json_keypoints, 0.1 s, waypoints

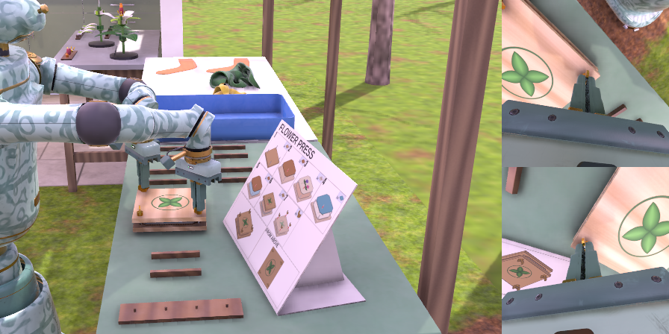R 585 -168 66, 1 0 -100, -70 71 -1, 3. L 443 -22 67, 0 1 -100, -51 86 1, 3. Base. Camera 562 -1607 735, 10 93 -37, 100 -10 2
{"right": {"points": [584.1, -167.3, 185.6, 593.1, -175.6, 65.7, 577.0, -159.4, 65.5]}, "left": {"points": [443.2, -22.9, 187.2, 437.5, -11.9, 67.3, 449.2, -31.5, 67.1]}, "base": [0.0, 0.0, 0.000]}

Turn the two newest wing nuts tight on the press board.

{"right": {"points": [583.6, -166.9, 186.2, 610.7, -183.6, 66.6, 560.3, -151.2, 65.7]}, "left": {"points": [443.0, -22.8, 187.5, 422.3, 0.3, 67.8, 463.3, -43.3, 67.2]}, "base": [-0.3, -0.2, 0.000]}
